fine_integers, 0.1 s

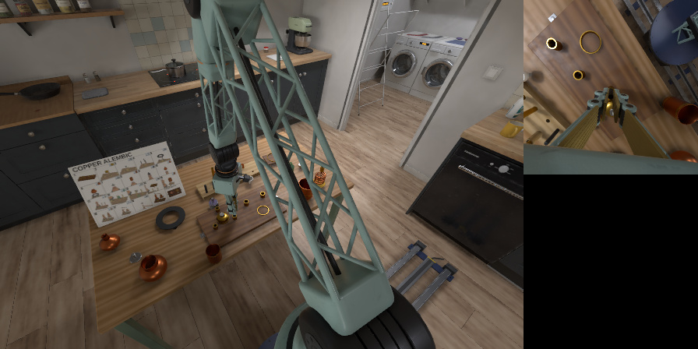R 651 -69 93, 0 -1 -100, -71 71 -1, 11. Base. Camera 50 165 898, 61 -40 -68, -54 -84 0
65136,-6940,9280,12015,-28982,208,1068,0,0,0

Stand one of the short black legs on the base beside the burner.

65136,-6940,9280,12005,-28976,210,2095,4,15,-1
